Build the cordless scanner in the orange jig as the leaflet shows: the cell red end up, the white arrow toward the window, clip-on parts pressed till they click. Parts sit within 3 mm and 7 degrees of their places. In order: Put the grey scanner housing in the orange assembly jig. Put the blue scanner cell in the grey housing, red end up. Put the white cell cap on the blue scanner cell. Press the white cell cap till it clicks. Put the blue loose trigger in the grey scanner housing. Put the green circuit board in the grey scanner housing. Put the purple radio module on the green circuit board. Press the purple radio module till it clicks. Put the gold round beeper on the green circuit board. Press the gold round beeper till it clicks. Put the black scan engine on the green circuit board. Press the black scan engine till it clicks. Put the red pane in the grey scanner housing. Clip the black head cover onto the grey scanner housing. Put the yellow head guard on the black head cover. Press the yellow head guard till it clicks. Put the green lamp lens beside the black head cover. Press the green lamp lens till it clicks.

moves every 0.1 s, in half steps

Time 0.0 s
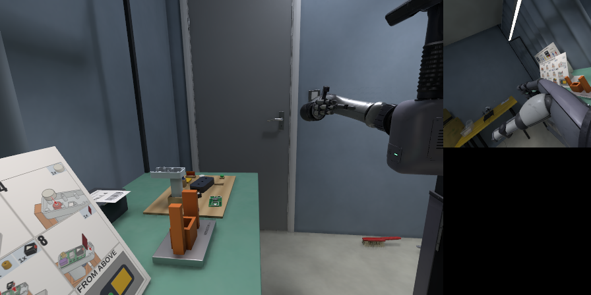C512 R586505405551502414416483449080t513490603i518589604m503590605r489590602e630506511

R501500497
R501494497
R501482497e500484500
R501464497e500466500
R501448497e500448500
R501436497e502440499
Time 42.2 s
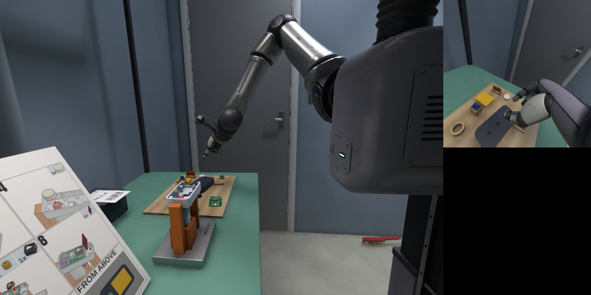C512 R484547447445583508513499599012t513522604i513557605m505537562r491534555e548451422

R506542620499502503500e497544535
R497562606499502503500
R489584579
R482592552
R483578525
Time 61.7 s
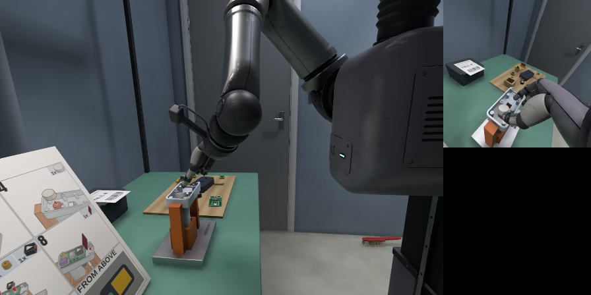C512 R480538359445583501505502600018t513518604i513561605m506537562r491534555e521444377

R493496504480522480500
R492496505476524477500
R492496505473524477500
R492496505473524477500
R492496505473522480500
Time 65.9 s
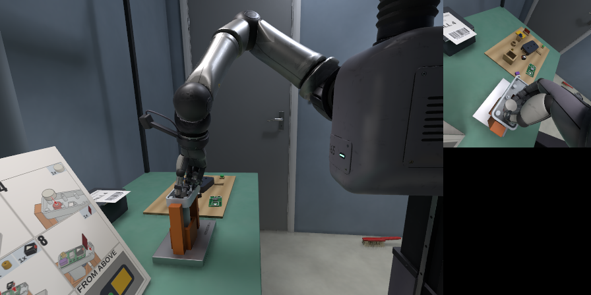C512 R476546361470591472521535591012t513522605i513557606m505536562r491534555e519455401

Rt500503499i500496499m500500499
Rt501508498i501492498m500500498r500500498
Rt501509498m500500497
Rt501509498i501492498r500500498
Rm500500497r500500498
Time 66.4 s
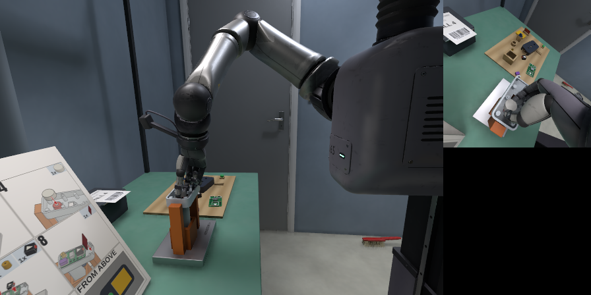C512 R476546362470591471521535591010t513523604i513555605m505536560r491534553e519455401

Rr500500498
Rm500500497r500500498
hold
Rm500500497r500500498
R501496497
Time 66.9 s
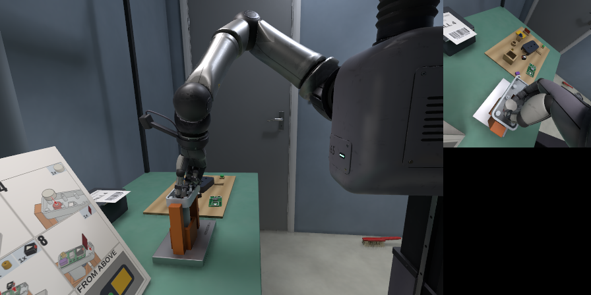C512 R476546362470591471521535591010t513523604i513555605m505536556r491534550e519455401

R501492497
R501486497503498501500m500501498r500501498
R502480496511494502500
R503480493521492503500
R502486489532488505500
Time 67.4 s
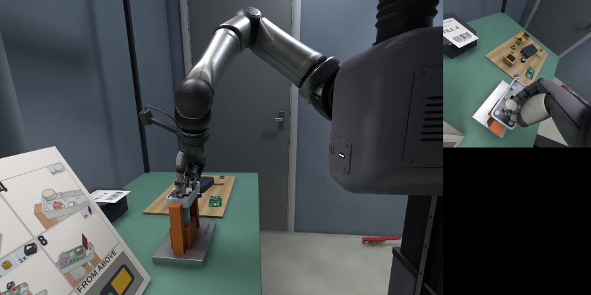C512 R477543361470592475518531593010t513523604i513555605m505537553r491535548e519453399

R503492486538486507500r500501499
R503498486541484509500
R503500486541482509500
R504502488540482510500
R503502491533484510500
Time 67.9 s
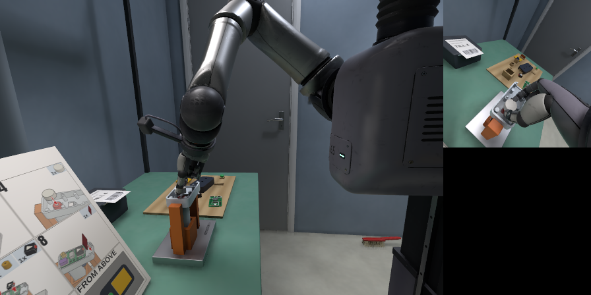C512 R477543360466594499506503600010t513523604i513555605m505537553r491536547e516450383

R503502493523490509500
R502502496513494506500
hold
R502500499
hold
hold
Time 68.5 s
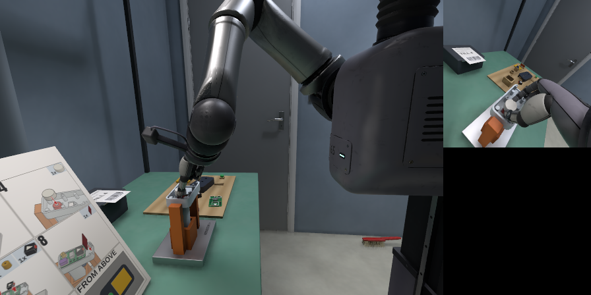C512 R477543359462592507501493600010t513523604i513555605m505537553r491536547e515450376

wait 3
R502502499
R500506500
R500508500501500502500
R500508500
R502506499499500503500
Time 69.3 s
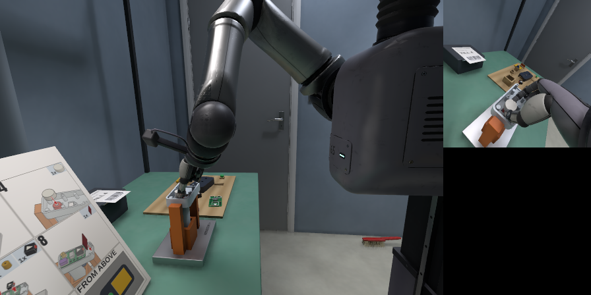C512 R477544359461592507501492600010t513523604i513555605m505537553r491536547e514451375

hold
hold
hold
hold
R499502498
R499504498
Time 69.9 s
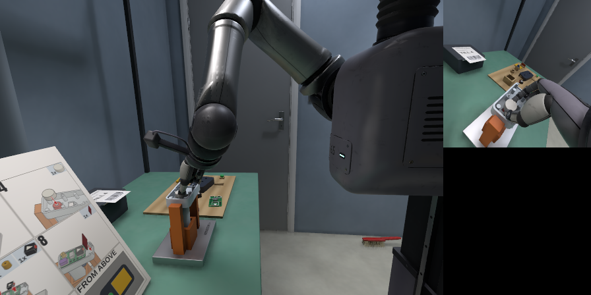C512 R477545359461592507501493600010t513523604i513555605m505537553r491536547e514451375

R501508497
R502508499
hold
hold
hold
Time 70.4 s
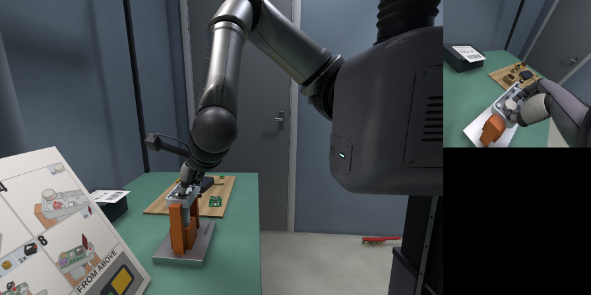C512 R477546359461592507501493600010t514524604i513555605m505537553r491536547e514452375

hold
Rt500505499i501493498
R500502500t500502500i500498500
Rt500499500i500501500
R500500500t500498500i500502500
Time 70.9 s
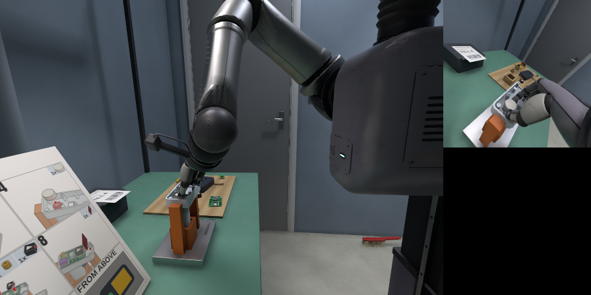C512 R477546359461592507501493600011t515523604i513557606m505537553r491536547e514452375

R500490500t499497500i500502500
R500480500
R497478499493500500500
R498484501486500500500
R498492501i500501500m500499504r500499503
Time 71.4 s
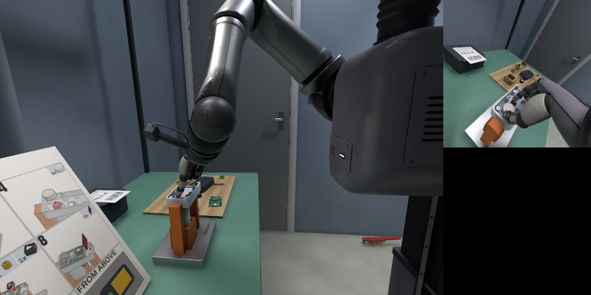C512 R477543359461592502501498600014t514521604i513558606m505537553r491536547e516450378

R500496500493500500500m500500505r500498505
Rt499499500m500500506r500498506
Rm500500504r500499505
Rm500500504
Rt500504500i500494499m500500503r500500502
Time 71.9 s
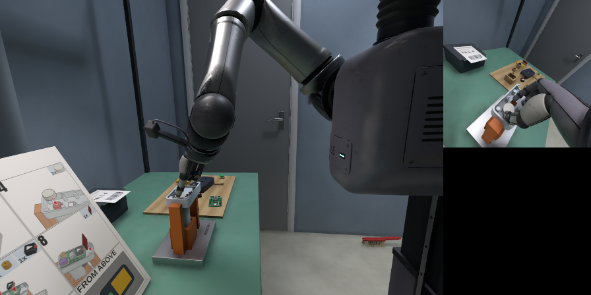C512 R477543359461592501501500600015t513520604i513559606m505536561r492534554e516449380

hold
Rt500504500i500494500
Rt499503500i500496500m500500501
Rt499503500i500496500
Rt500503500i501495500
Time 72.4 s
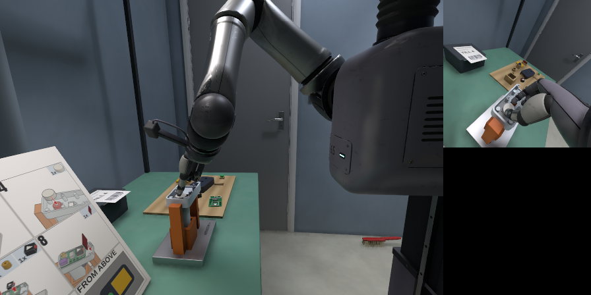C512 R477543359461592501501500600005t512526604i513551605m505536562r492534555e516449380

Rt500504500i500495500
Rt500504500i500495500
Rt500504500i501495500
Rt500504500i501495500
Rt500504500
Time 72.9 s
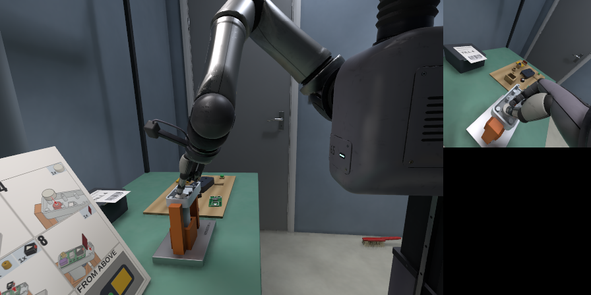C512 R477543359461592501501500600000t513531604i514544606m505536562r492534555e516449380

Rt500504500i500497499
Rt500504500
Rt500503500
Rt501504498i501495498m500500499r500500499
Ri501494498m500500497r500500498
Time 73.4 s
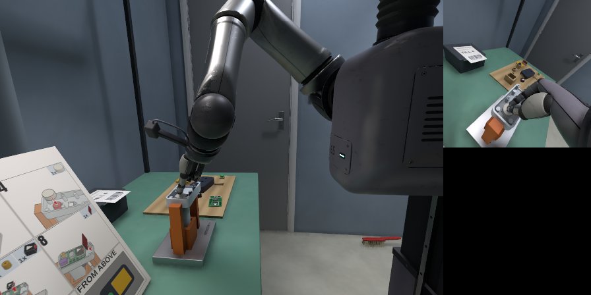C512 R477543359461592501501500600000t513534604i514543605m505536561r492534554e516449380

R500502500r500500498
R500508500t500503499m500500497r500500498
R502516499m500500498r500501498
R502520499m500500498
R502522499r500501499
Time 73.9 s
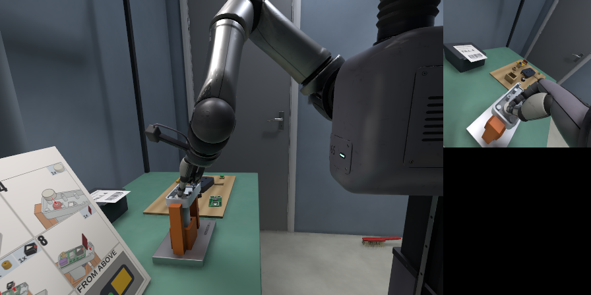C512 R477545359460592501501500600000t513533604i514542605m505537558r491535552e515450379

R500526500t501513495i502486494
R500532500t502522490i505477488m500500499r500500498
Rt502526487i505473484m500500498
Rm500500497r500500498
Rr500501498
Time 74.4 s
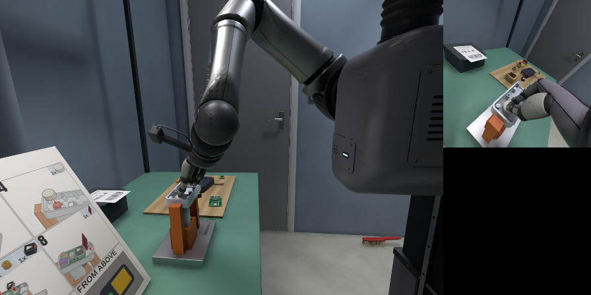C512 R477545359459591501501499600000t515534604i515541605m505537555r491535549e515451379

Rm500500498
R496520500m500501498r500501498
R496508500
R496506500
hold
R498508501
